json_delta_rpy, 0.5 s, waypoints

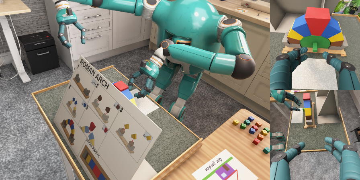R 609 -299 227, 16 57 -81, 96 -27 0, 53, tips 0 -36 145, 12 34 147, -12 35 147. L 579 24 98, 69 -18 -71, -25 -97 0, 40, tips 0 29 145, 12 -28 147, -12 -28 147. Base. Camera 1134 379 648, -65 -41 -64, -59 81 8

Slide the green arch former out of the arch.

{"right": {"position": {"x": 0.5, "y": -0.9, "z": -0.3}, "grip": 0.43, "thumb": {"thumb_x": 0.0, "thumb_y": -0.3, "thumb_z": 0.0}, "index": {"index_x": 0.0, "index_y": 0.3, "index_z": 0.0}, "middle": {"middle_x": 0.0, "middle_y": 0.3, "middle_z": 0.0}}, "left": {"position": {"x": 19.1, "y": -5.9, "z": -20.0}, "rotation": {"roll": 0.0, "pitch": 0.0, "yaw": -0.2}, "grip": 0.22, "thumb": {"thumb_x": 0.0, "thumb_y": -6.3, "thumb_z": 0.0}, "index": {"index_x": 0.0, "index_y": 7.8, "index_z": 0.0}, "middle": {"middle_x": 0.0, "middle_y": 7.8, "middle_z": 0.0}}, "base": {"forward": 0.3, "left": -0.1, "turn_left": 0.0}}
